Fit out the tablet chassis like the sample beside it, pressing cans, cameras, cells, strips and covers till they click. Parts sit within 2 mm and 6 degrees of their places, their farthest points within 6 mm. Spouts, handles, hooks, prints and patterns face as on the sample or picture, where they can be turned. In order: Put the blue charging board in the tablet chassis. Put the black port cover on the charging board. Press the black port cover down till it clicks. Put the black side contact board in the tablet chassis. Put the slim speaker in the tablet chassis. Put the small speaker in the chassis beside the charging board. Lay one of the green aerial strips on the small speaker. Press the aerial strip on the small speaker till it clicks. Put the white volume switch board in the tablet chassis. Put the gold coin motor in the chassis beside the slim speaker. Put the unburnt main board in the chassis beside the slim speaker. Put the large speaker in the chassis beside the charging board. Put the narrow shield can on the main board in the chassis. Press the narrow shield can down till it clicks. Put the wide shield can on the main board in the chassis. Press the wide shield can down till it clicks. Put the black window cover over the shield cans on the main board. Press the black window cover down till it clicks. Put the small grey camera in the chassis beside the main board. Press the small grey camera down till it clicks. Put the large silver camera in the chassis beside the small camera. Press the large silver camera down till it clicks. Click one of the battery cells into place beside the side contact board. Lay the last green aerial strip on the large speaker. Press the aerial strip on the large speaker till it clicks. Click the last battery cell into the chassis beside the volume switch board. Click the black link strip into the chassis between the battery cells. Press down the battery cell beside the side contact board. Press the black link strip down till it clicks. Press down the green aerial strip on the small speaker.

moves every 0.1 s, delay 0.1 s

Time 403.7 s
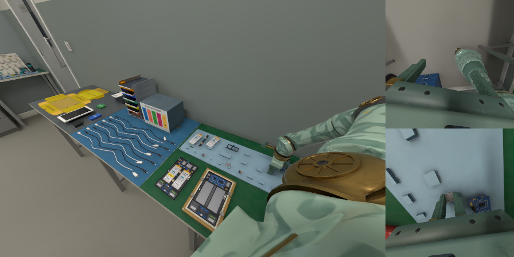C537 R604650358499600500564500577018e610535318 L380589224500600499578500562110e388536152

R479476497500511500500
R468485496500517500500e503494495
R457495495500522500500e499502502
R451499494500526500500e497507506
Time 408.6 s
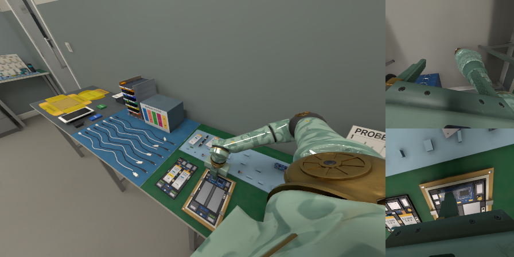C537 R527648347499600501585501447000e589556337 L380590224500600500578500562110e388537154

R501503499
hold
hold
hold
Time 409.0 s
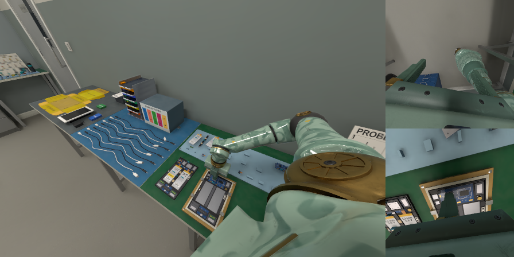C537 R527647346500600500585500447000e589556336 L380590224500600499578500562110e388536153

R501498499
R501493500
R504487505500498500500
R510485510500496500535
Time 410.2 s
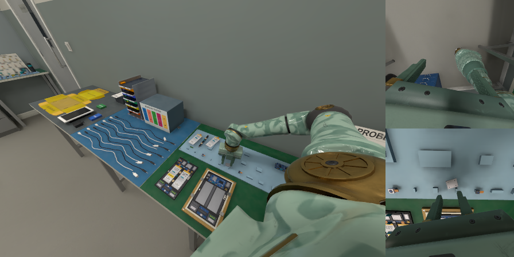C537 R547643366499600499596501471035e596548332 L380590224500600499578500562110e388536153

R505510504
R502504501500499500500
hold
hold
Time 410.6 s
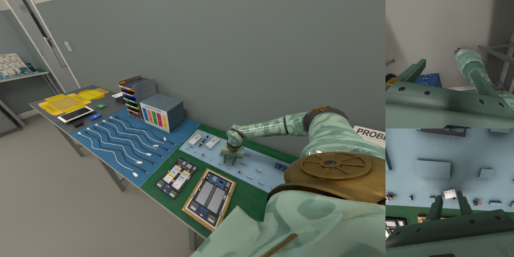C537 R549647369499600500597501475035e596550332 L380590224500600499578500562110e388536153

hold
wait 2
R500503499
R500507499
R500508499
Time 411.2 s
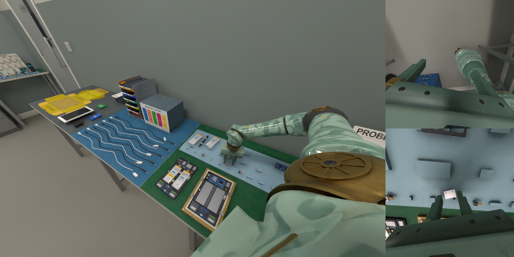C537 R549647369499600499597501475035e595550332 L380590224500600499578500562110e388536153

R500506500
hold
R500502499
hold
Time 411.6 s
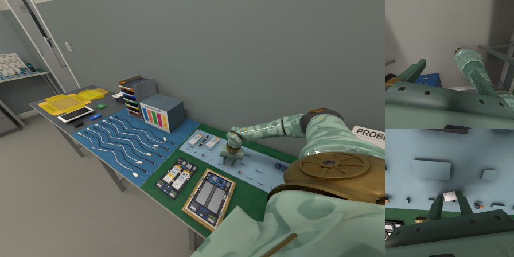C537 R549650369499600499597501475035e595551333 L380590224500600499578500562110e388536153

hold
hold
R500499500500500500492
hold
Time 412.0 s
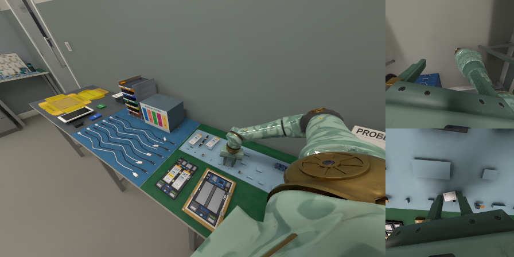C537 R549650369499600499597501475035e594552333 L380590224500600499578500562110e388536153

hold
R500500500
R500499500
R500497500
R499490497500501500500
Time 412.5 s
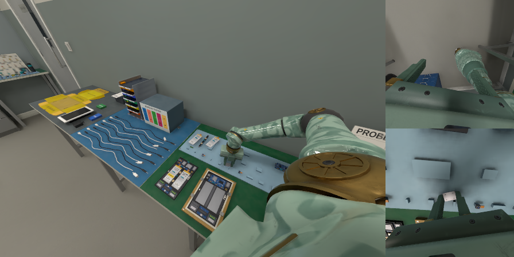C537 R549650369499600499597501475029e594552333 L380590224500600499578500562110e388536153

R496479492500503500500
R491477483500505500500
R485485473500508500500
R481494465500511500500
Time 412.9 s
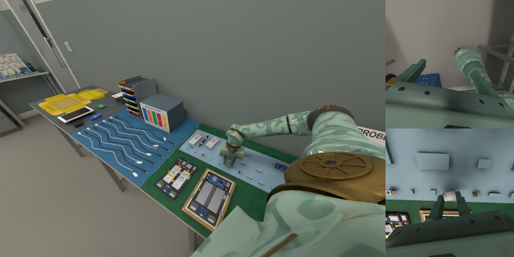C537 R547643364499600500595501470029e597548331 L380590224500600499578500562110e388536153

R478498460500513500500
R478500460500513500500
R480502464500511500500
R485504473500509500500
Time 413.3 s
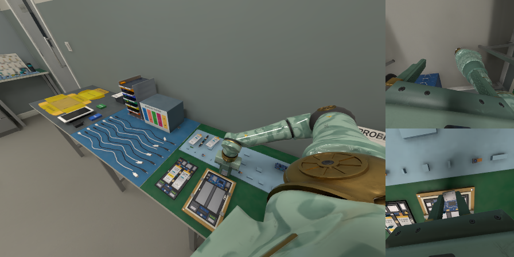C537 R538642348499600500589501454029e598548331 L380590224500600499578500562110e388536153

R491507483499506500500
R496507491
R499503496
hold
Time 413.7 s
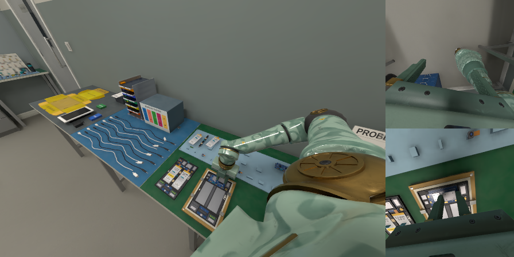C537 R535645341500600500585500448029e596552332 L380590224500600499578500562110e388536153

hold
R500500500
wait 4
R500504500
R500508500
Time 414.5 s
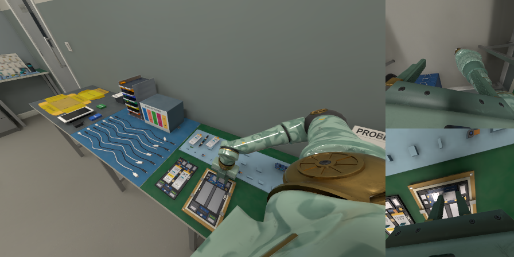C537 R535645341500600500585500448029e596552332 L380590224500600499578500562110e388536153

R500508500e497501503
R500506500501500500504
hold
hold
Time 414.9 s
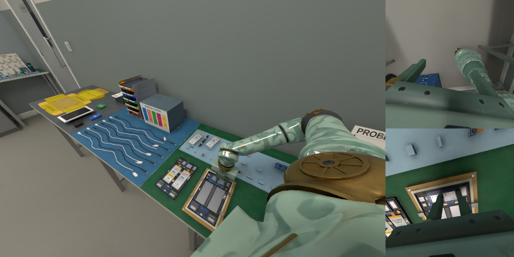C537 R535647341500600501585501448032e594552333 L380590224500600499578500562110e388536153

R501498499
R501496499
R500496500
hold
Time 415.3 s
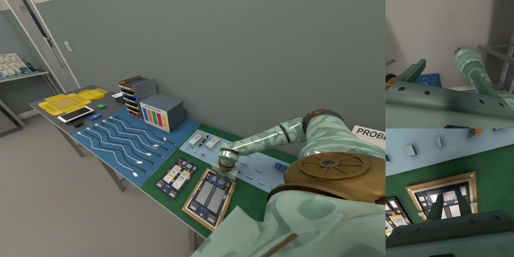C537 R535646341500600501585501448033e595552332 L380590224500600499578500562110e388536152

hold
R500500500499500500467
hold
R500500500500500500500
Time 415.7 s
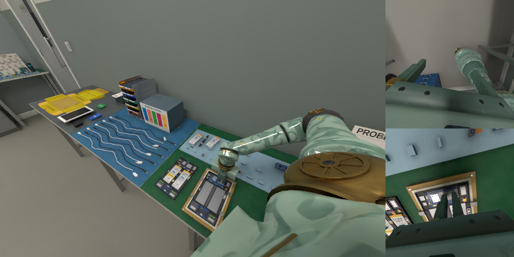C537 R535646341500600500585500448000e595552332 L380590224500600499578500562110e388536153

hold
hold
R501502500
R501506500
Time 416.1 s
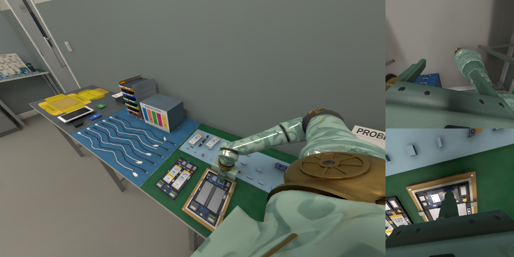C537 R535646341500600500585500448000e595552332 L380590224500600499578500562110e388536153

R500511500
R500514500
R500516500
hold
